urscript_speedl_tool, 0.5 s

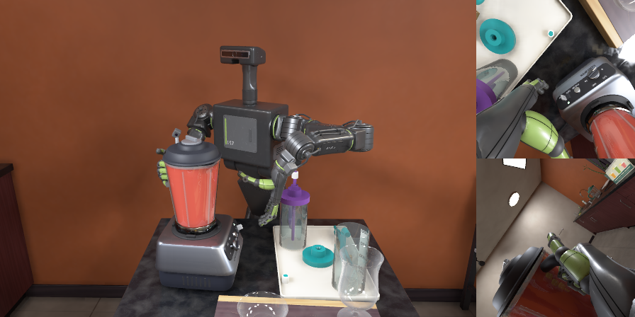R -167 375 1053, 61 -17 -77, -79 -4 -61, 0, tips 67 94 79, 22 40 64, 5 39 55, -12 38 56, -29 45 69. L 20 475 1047, -92 36 18, -36 -93 4, 96, tips 16 35 108, 21 -129 107, 4 -128 110, -13 -128 107, -30 -118 91. Base. Camera 1604, 0 31 95, 100 1 0

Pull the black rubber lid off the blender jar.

speedl(in_tool([0.000, 0.000, 0.000, 0.00, 0.00, 0.00]), a=5) # right
rq_move(255) # right
set_thumb([0.000, 0.000, 0.000]) # right
set_index([0.000, 0.000, 0.000]) # right
set_middle([0.000, 0.000, 0.000]) # right
set_ring([0.000, 0.000, 0.000]) # right
set_little([0.000, 0.000, 0.000]) # right
speedl(in_tool([0.000, -0.001, 0.000, 0.00, -0.01, 0.02]), a=5) # left
rq_move(0) # left
set_thumb([-0.003, -0.005, 0.006]) # left
set_index([-0.001, 0.005, 0.004]) # left
set_middle([0.001, 0.002, 0.002]) # left
set_ring([0.001, 0.003, 0.002]) # left
set_little([0.000, 0.000, -0.002]) # left
set_base([0.000, 0.000, 0.000])
